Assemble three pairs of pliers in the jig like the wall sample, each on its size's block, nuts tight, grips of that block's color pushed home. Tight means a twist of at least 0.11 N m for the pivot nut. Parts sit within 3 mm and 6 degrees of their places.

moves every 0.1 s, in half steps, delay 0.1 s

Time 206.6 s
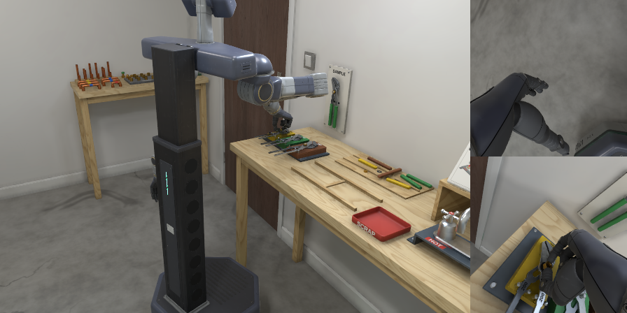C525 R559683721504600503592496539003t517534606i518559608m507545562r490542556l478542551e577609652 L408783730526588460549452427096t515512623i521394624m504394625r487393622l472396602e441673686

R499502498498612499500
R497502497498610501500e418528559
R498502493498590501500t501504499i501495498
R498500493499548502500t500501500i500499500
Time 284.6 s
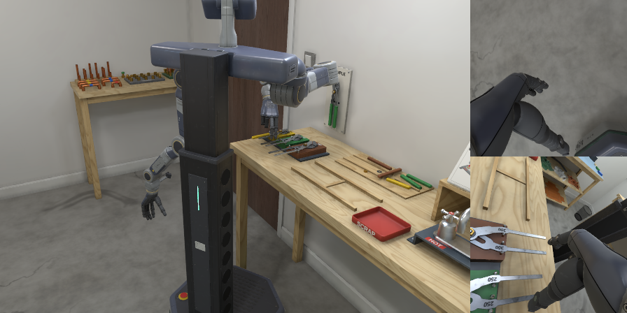C525 R545667680500600500500500400096t515488623i524605625m506607625r490540566l478539560e593597656 L407783689536588468567452443096t515512623i521394624m504394625r487393622l472396602e450673655

hold
hold
R527498482500512500500t500505501i500494501m500493500
R558500468500524500500t500512501i500488501m500487500
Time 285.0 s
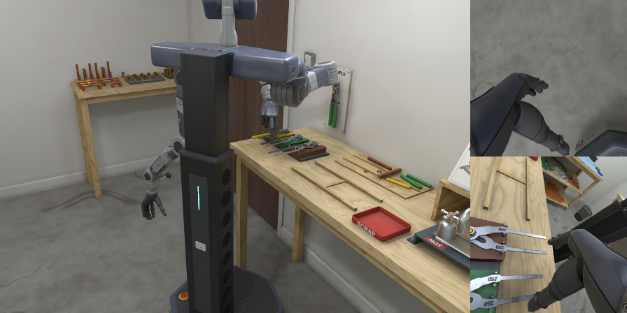C525 R547667678500600500497500400096t515489623i524604625m506605625r490540566l478539560e596597655 L407783689536588468567452443096t515512623i521394624m504394625r487393622l472396602e450673655

R582500455500538500500t500514501i500489500m500487500e577494427
R592500450500550500500t500513500m501487500e582486408
R597498447500560500500t500512500i500493499m501488500e581488391
R597498447500566500500t500513500i500488500m500488500e574498377
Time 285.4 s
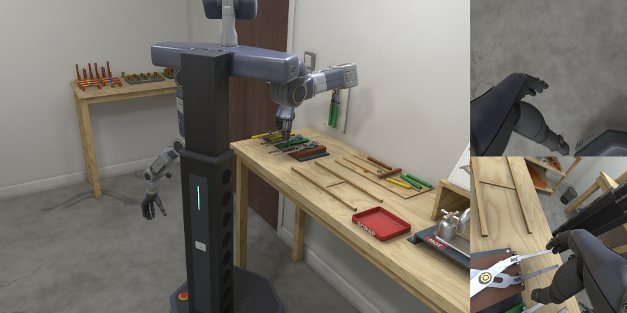C525 R566667668500600500462500407070t515505624i524591625m507588625r490540566l478539560e613595635 L407783689536588468567452443096t515512623i521394624m504394625r487393622l472396602e450673655

R597498447500570500500t500514500i500487500m500488500e558496373
R597500447500572500500t500512500i500488500m500488500e545494367 Le502502499
R597500447500574500500t500510500i500488500m500488500e531498367
R597498447500576500500t500509500i500488500m500489500e517496372
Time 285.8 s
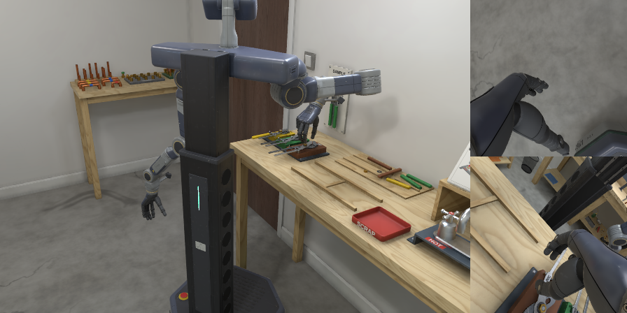C525 R587667657500600501420500440039t515520624i524575625m506573625r490540566l478539560e623594606 L407783689536588468567452443096t515512623i521394624m504394625r487393622l472396602e450673655

R595500446500576500500t500507500i500495500m500495500e504496377 Le500500500
R594500448500578500500t500502500i500495500m500497500e493496384
R594500450498578499500t500499500i500499500e485498393
R594498450499576498500t501508498i500494499m500495499r500500499l500500499e479498406
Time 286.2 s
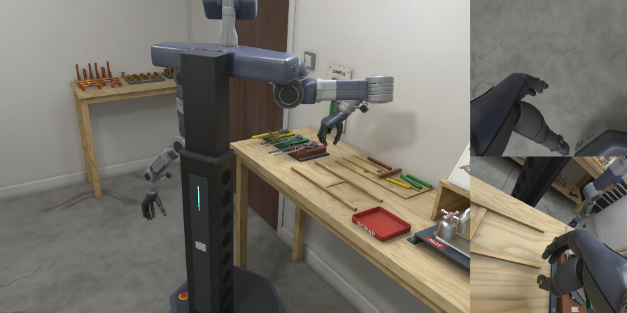C525 R608667646500600500400500495027t515525624i524567626m506567625r490540566l478539560e622594580 L407783689536588468567452443096t515512623i521394624m504394625r487393622l472396602e450673655

R594500448501576498500t500502500i500499500m500499500r499500500l501500500e474500410
R597498447500574500500t501510498i499494499m500496499r500500499l501500499e472498424
R597498447500570500500t499498501i500502501m500502501r500500501l501500500e473502437
R596500449501566498500i500502500e478506451
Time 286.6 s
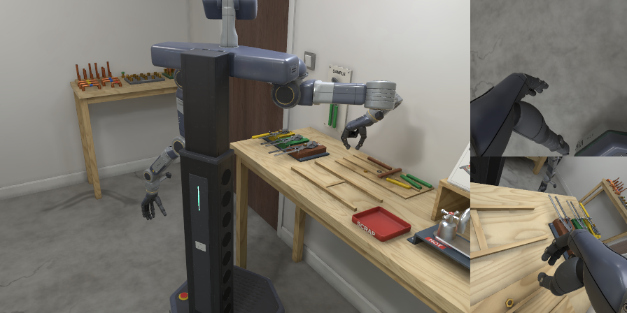C525 R629667634500600500413500549017t516532623i523563625m506564625r490540566l479539559e616594563 L407783689536588468567452443096t515512623i521394624m504394625r487393622l472396602e450673655

R596502451501562498500e481508462
R594508450500558500500m500501500e488510476
R587522453500548500500t500499500e491520485
R578536456499534498500e500528500
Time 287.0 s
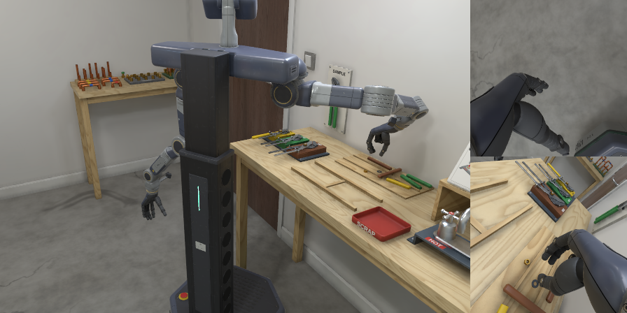C525 R649670623499600500442499581024t515528624i523567625m506566625r490540566l479539559e613597557 L407783689536588468567452443096t515512623i521394624m504394625r487393622l472396602e450673655

R551546470499518498500e506534510
R524544486e509528515
R507528496
hold
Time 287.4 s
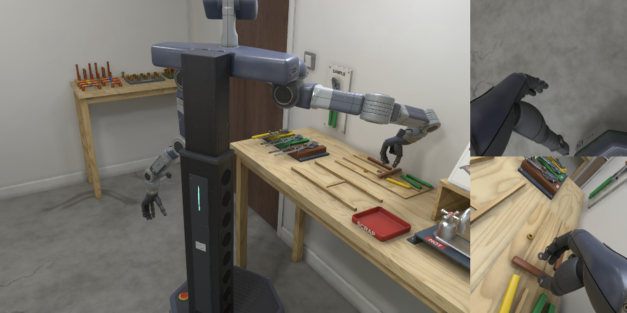C525 R657678619500600500449500586024t515527624i523567625m506566625r490540566l479539559e614603559 L407783689536588468567452443096t515512623i521394624m504394625r487393622l472396602e450673655

hold
hold
hold
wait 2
R498496501
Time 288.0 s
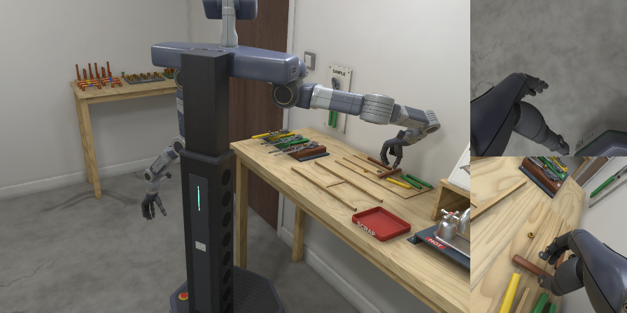C525 R657678619500600500449500586024t515527624i523567625m506566625r490540566l479539559e614603559 L407783689536588468567452443096t515512623i521394624m504394625r487393622l472396602e450673655

hold
hold
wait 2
R497502497
R489516495
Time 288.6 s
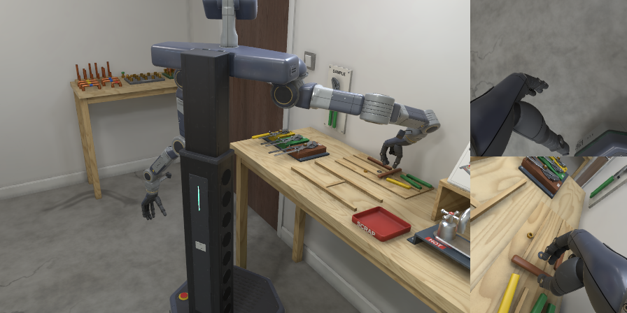C525 R657678620500600500448500586024t515527624i523567625m506566625r490540566l479539559e614603559 L407783689536588468567452443096t515512623i521394624m504394625r487393622l472396602e450673655

R481534493502500501500
R485540494
R493536496
R498522499
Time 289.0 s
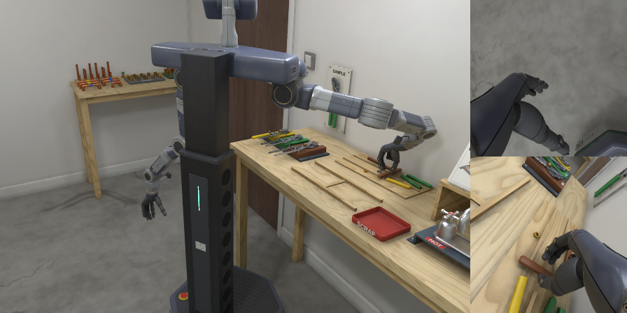C525 R655685619500600500448500586024t515527624i523567625m506566625r490540566l479539559e613608558 L407783689536588468567452443096t515512623i521394624m504394625r487393622l472396602e450673655

hold
hold
Rt500504500i500497500m500496500
Rt500505500i500496500m500495500
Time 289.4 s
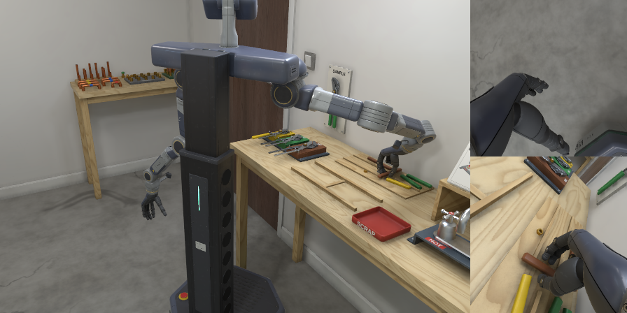C525 R655687619500600500448500586023t515528624i523566625m506566625r490540566l479539559e613608559 L407783689536588468567452443096t515512623i521394624m504394625r487393622l472396602e450673655

Rt500505500i500496500m500495500
Rt500505500i500496500m500495500
Rt500504500i500496500m500495500
Rt500499500i500496500m500499500
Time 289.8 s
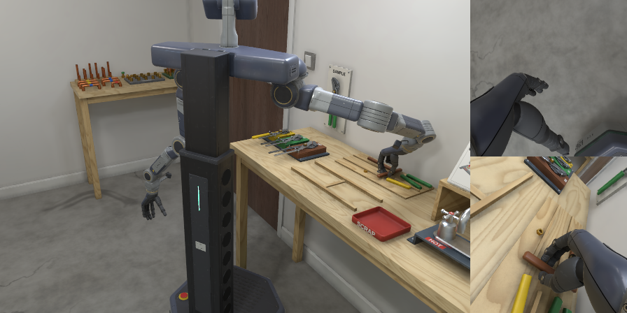C525 R655687619500600500448500586014t515532625i524562625m506560626r490540566l479539559e613608559 L407783689536588468567452443096t515512623i521394624m504394625r487393622l472396602e450673655

Rt500503499i500499500m500498499
Rt501508498i500498499m500497498r500500498l500500499
Rt501513496i499497498m499495497r500500497l500500497
Rt501513496i499496498m499494497
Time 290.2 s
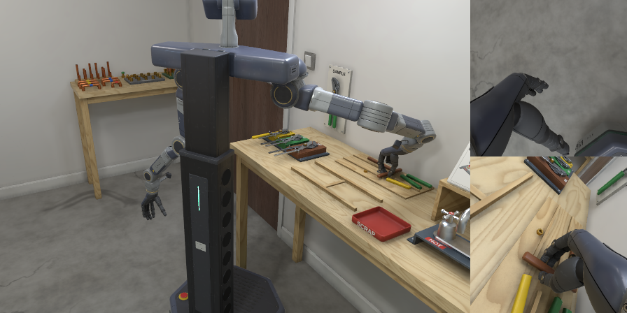C525 R655687619500600500448500586012t515533624i524561625m507560625r490540565l479539558e613608559 L407783689536588468567452443096t515512623i521394624m504394625r487393622l472396602e450673655

Ri499495498r500500497
Rr500500497l501501497
hold
Rr500500497
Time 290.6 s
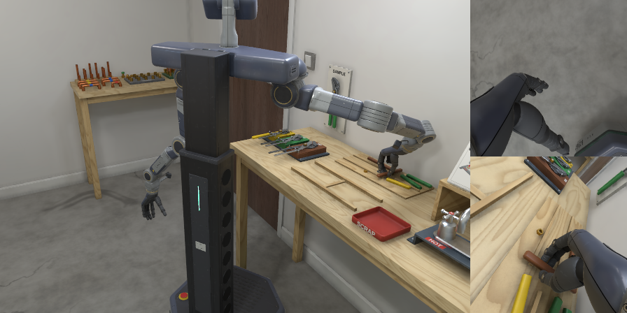C525 R655687619500600500448500586012t515534624i523561625m506560625r490540561l479540554e613608559 L407783689536588468567452443096t515512623i521394624m504394625r487393622l472396602e450673655

Rr500500497l500500498
hold
Rr500501497l500500498
R498492499
R499468498e498476493
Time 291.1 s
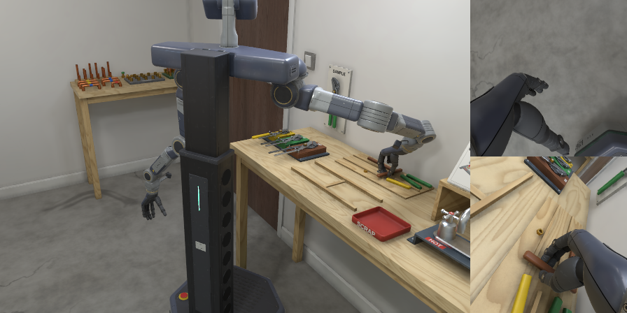C525 R655687619500600500448500586012t515534624i523561625m506560625r490540558l479540552e613608559 L407783689536588468567452443096t515512623i521394624m504394625r487393622l472396602e450673655

R499442498t500511497m500494498r499501499l500501499e497458489
R496430499e499458489
R496432499e498462491
R498456499r500502499l500501499
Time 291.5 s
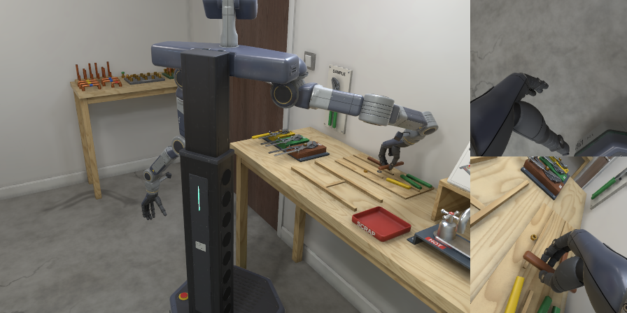C525 R655676619500600500449500586012t515534624i523561625m506560625r490541557l478541551e613600556 L407783689536588468567452443096t515512623i521394624m504394625r487393622l472396602e450673655

hold
R498498499
hold
hold
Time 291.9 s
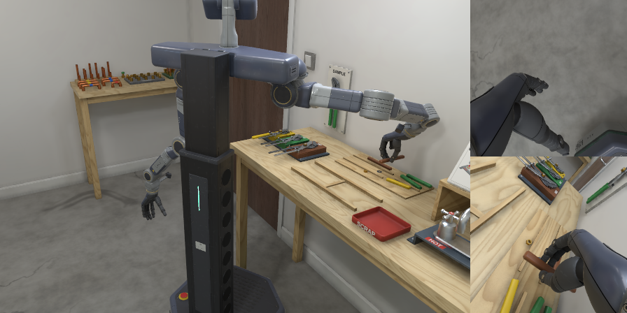C525 R655672619500600500448500586012t515534624i523561625m506560625r490543556l478542550e612598556 L407783689536588468567452443096t515512623i521394624m504394625r487393622l472396602e450673655

Re495520495
Re494538492
Re490546491
Re493546496
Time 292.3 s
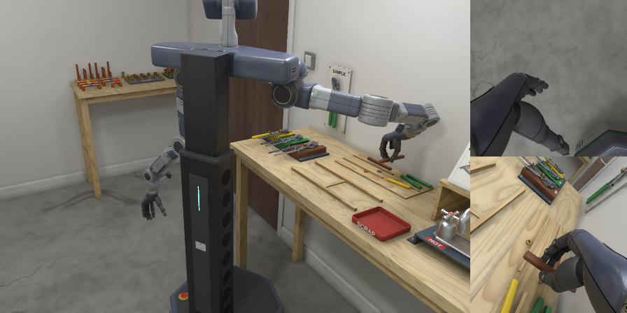C525 R655672619500600500448500586012t515534624i523561625m506560625r490543556l478542550e611605555 L407783689536588468567452443096t515512623i521394624m504394625r487393622l472396602e450673655

Re494546500
hold
hold
hold
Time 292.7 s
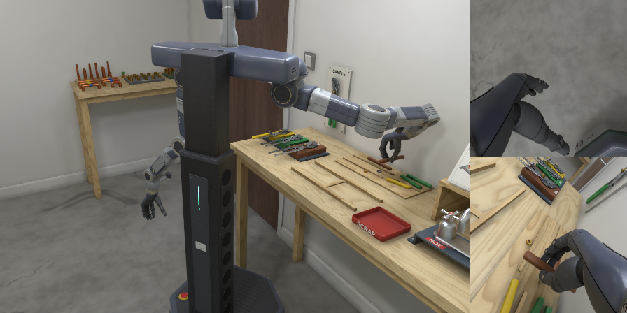C525 R655672619500600500448500586012t515534624i523561625m506560625r490543556l478542550e610611555 L407783689536588468567452443096t515512623i521394624m504394625r487393622l472396602e450673655

R481480509
R459466522500502500500
R431470535500504500500
R411486547500504500500e477498469
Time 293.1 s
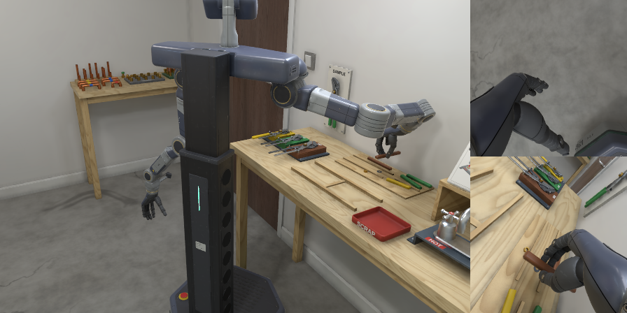C525 R647667623500600500450500586012t515534624i523561625m506560625r490543556l478542550e608610551 L407783689536588468567452443096t515512623i521394624m504394625r487393622l472396602e450673655

R401496553500506500500e480498474
R401498554500508500500e486496482
R403498553502508501500e489498487
R403498553502510501500e495496495
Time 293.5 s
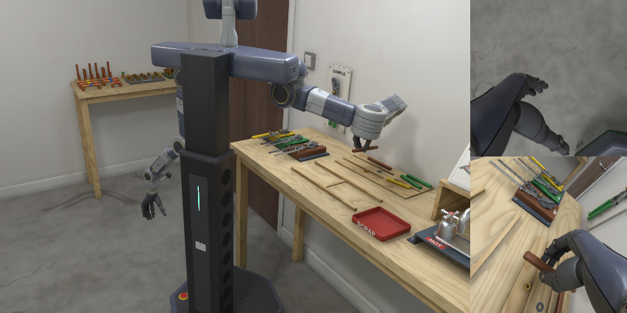C525 R626667636500600500454500589012t515534624i523561625m506560625r490543556l478542550e605609547 L407783689536588468567452443096t515512623i521394624m504394625r487393622l472396602e450673655

R403498553500510500500e502490499
R403498553500510500500e511490511
R403498553502510501500e516488517
R403498553502510501500e526480534
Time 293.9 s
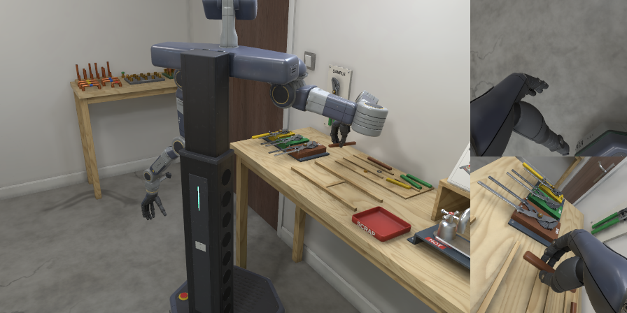C525 R605667648501600500461500592012t515534624i523561625m506560625r490543556l478542550e607606549 L407783689536588468567452443096t515512623i521394624m504394625r487393622l472396602e450673655

R401500553500510500500
R401500553500510500500
R403498553501510502500
R403498553501510502500
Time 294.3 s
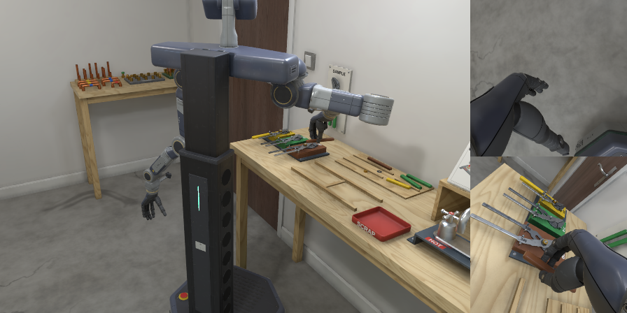C525 R585667660500600500468500595012t515534624i523561625m506560625r490543556l478542550e616602562 L407783689536588468567452443096t515512623i521394624m504394625r487393622l472396602e450673655

R403498553500510500500
R405498554500510500500
R408498552502510501500
R411500549502510501500e504548625
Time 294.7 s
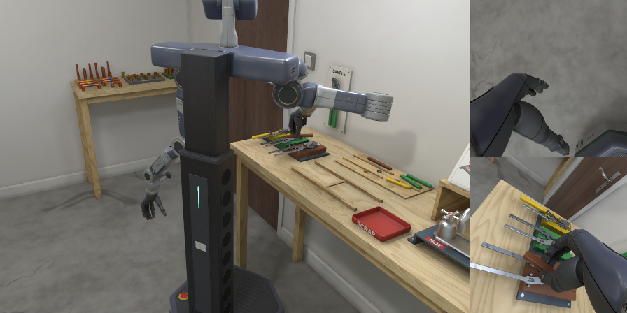C525 R564667672500600500474500597012t515534624i523561625m506560625r490543556l478542550e622610587 L407783689536588468567452443096t515512623i521394624m504394625r487393622l472396602e450673655

R428498539
R447498527500504500500
R472498513
hold
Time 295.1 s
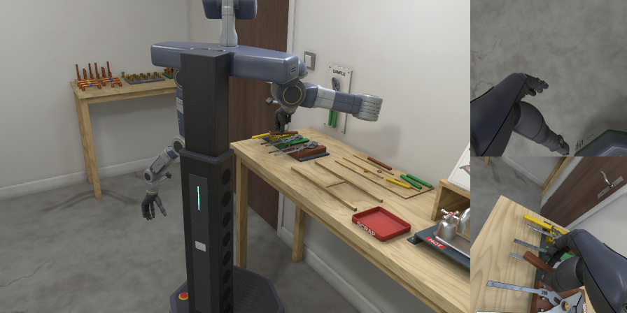C525 R552667679500600500477500597012t515534624i523561625m506560625r490543556l478542550e621616605 L407783689536588468567452443096t515512623i521394624m504394625r487393622l472396602e450673655

hold
R501500496
B499500501
B492499507
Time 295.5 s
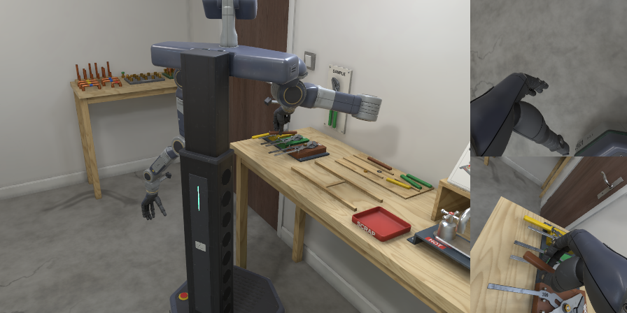C525 R552667679500600500477500597012t515534624i523561625m506560625r490543556l478542550e621616605 L406783688536588468567452443096t515512623i521394624m504394625r487393622l472396602e449673655

B479497518
B463495531
B451493541
B445491546
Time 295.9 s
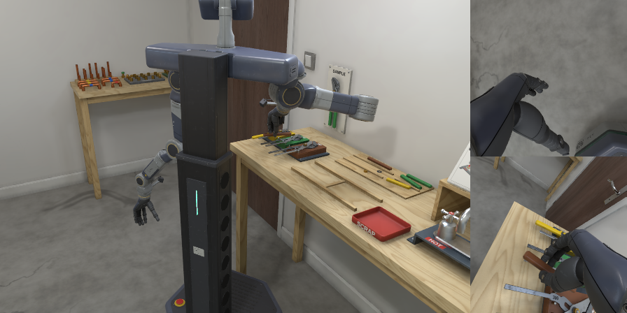C525 R540667670500600500469500595012t515534624i523561625m506560625r490543556l478542550e615616603 L395783668538588471571452449096t515512623i521394624m504394625r487393622l472396602e440673638

B444491548
B448492545
B456493538
B468495528
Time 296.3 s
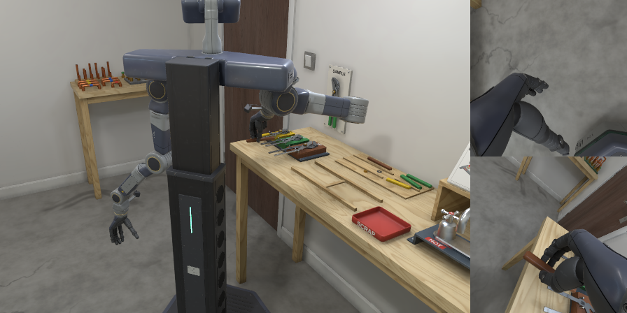C525 R523666653500600500457500590012t515534624i523561625m506560625r490543556l478542550e607616598 L379783632542588477577452459096t515512623i521394624m504394625r487393622l472396602e428673609

B482497516
hold
hold
hold
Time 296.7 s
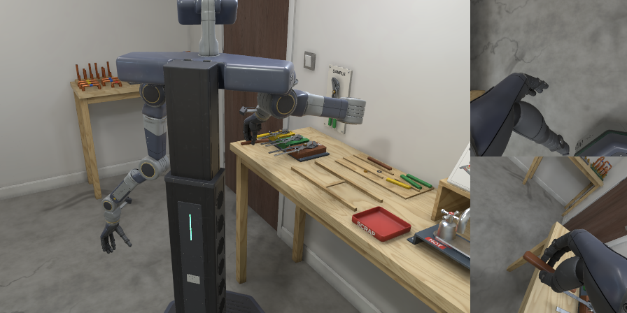C525 R520667651500600500454500589012t515534624i523561625m506560625r490543556l478542550e605616596 L377783625543588478579452461096t515512623i521394624m504394625r487393622l472396602e427673603

hold
hold
hold
hold
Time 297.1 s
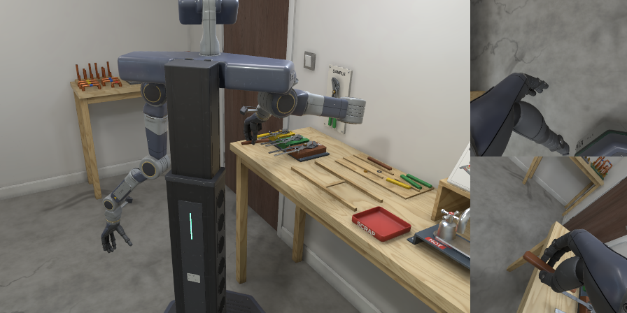C525 R520667650500600500454500589012t515534624i523561625m506560625r490543556l478542550e605616597 L377783625543588478579452461096t515512623i521394624m504394625r487393622l472396602e427673603

hold
hold
hold
R497528497
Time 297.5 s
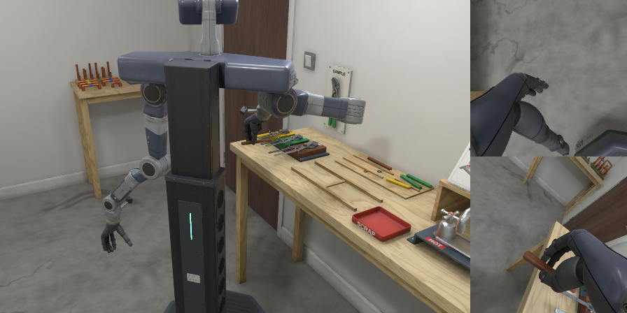C525 R520667651500600500454500589012t515534624i523561625m506560625r490543556l478542550e605616596 L377783625542588478579452461096t515512623i521394624m504394625r487393622l472396602e427673603

R494556498
R496562499
R499554498
R501532498
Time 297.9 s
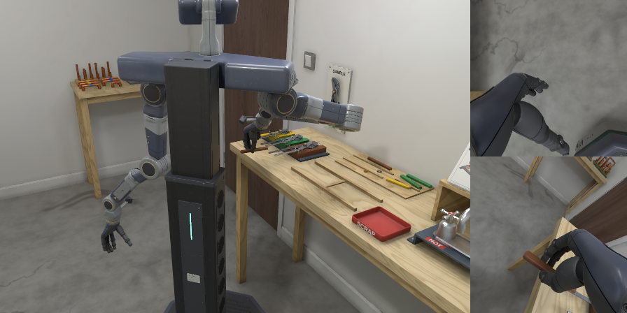C525 R519679651500600500454500589012t515534624i523561625m506560625r490543556l478542550e603624594 L377783625542588478579452461096t515512623i521394624m504394625r487393622l472396602e427673603

R501510498
hold
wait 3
R502498499
hold
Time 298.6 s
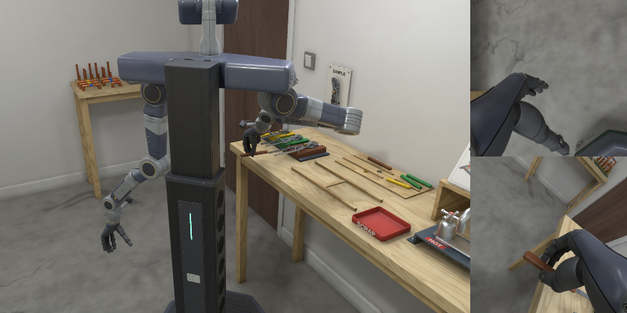C525 R520680651500600500454500589012t515534624i523561625m506560625r490543556l478542550e603625594 L377783625543588478579452461096t515512623i521394624m504394625r487393622l472396602e427673603

R501500496
hold
hold
R498506499502498499500
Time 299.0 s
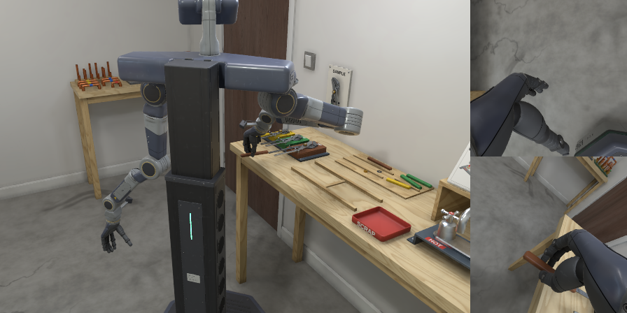C525 R520681651500600500454500589012t515534624i523561625m506560625r490543556l478542550e603625593 L377783625543588478579452461096t515512623i521394624m504394625r487393622l472396602e427673603

R498512499502496499500e498496506
R500512500500492500500e503488505
R505510503500492500500
R511506505
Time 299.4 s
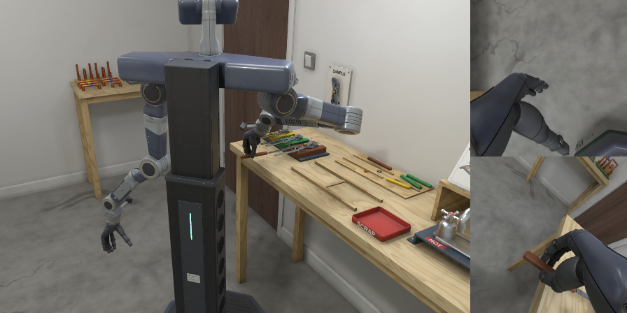C525 R520683651501600500450500587012t515534624i523561625m506560625r490543556l478542550e604624594 L377783625543588478579452461096t515512623i521394624m504394625r487393622l472396602e427673603

R515502506502498499500
R515500506
R515498506500498500500
R526498511
